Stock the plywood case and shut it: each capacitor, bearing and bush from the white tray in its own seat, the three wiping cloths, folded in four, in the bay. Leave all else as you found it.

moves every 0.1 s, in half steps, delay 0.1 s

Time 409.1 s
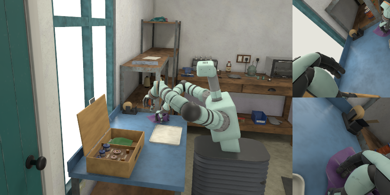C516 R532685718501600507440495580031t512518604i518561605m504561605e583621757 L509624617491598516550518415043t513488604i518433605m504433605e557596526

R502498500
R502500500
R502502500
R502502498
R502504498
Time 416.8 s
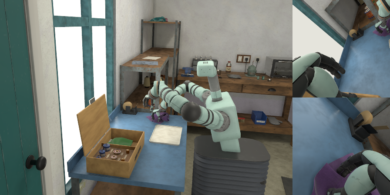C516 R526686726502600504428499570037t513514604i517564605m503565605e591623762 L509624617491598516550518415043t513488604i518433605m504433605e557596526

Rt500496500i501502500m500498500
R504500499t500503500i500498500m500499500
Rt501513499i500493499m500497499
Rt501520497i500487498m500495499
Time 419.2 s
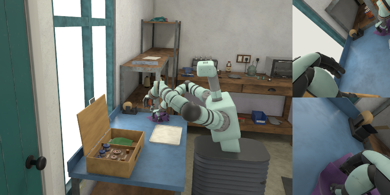C516 R526686726502600504428499570012t513530603i517554604m503555604e591623762 L509624617491598516550518415043t513488604i518433605m504433605e557596526

Rt501512496
R504500499t501507497i500495499m500497499
Rt500504499i500497500m500499500
R502502500t500501500i500498500m500500501
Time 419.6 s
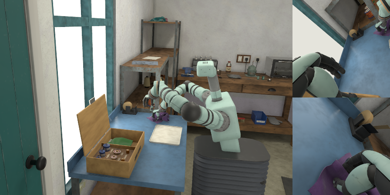C516 R526687726502600504428499570001t514537601i518549603m503551603e591623762 L509624617491598516550518415043t513488604i518433605m504433605e557596526

Rt499498502i500500501
Rt499497502i500501501m500501501
hold
Rt500499501i500501501m500499501
hold
R502502500t500505498i500497499m500497499
Rt501512494i500492497m500495498
Rt501513494i500491497m500495498
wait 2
Rm501497499
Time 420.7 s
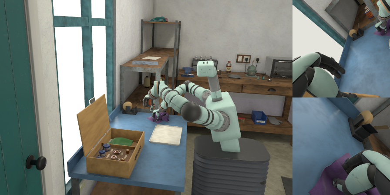C516 R526686727502600504428499570000t514536602i518547604m504548604e591623762 L509624617491598516550518415043t513488604i518433605m504433605e557596526

Rt501513494
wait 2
R502484498
R502466498
R502444498i499491497m500497499
R501430496
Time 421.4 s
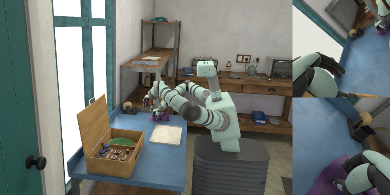C516 R526682726502600504428499570000t513536602i518548604m504548604e592620762 L509624617491598516550518415043t513488604i518433605m504433605e557596526

R500424492500498502500
R498426490502494502500m500496499
R493428487502492502500t502514494
R489430484502490502500
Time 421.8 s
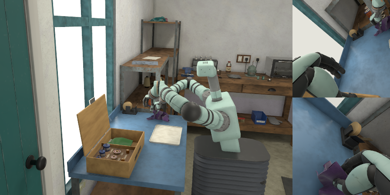C516 R525666725501600505426498568000t513536602i518547604m504548604e593614762 L509624617491598516550518415043t513488604i518433605m504433605e557596526

R488430482505490503500i499491496
R488430480505488503500i499490496
R488432480505488503500
R487432478505488503500
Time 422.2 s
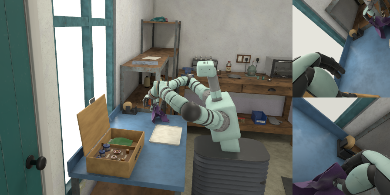C516 R522651721498600507421494561000t513536602i518547604m504548604e591609760 L509624617491598516550518415043t513488604i518433605m504433605e557596526

R485434476503488505500
R482436473503490505500
R480438469505492505500m500496498
R477440468505490505500
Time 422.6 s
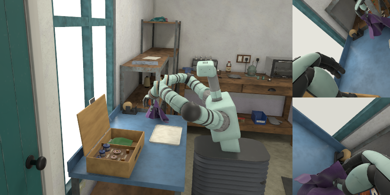C516 R518637715494599510417490554000t513536602i518547604m504548604e587604756 L509624617491598516550518415043t513488604i518433605m504433605e557596526

R477440466505490505500
R477440466505492507500
R477442466505492507500
R475442466504490507500
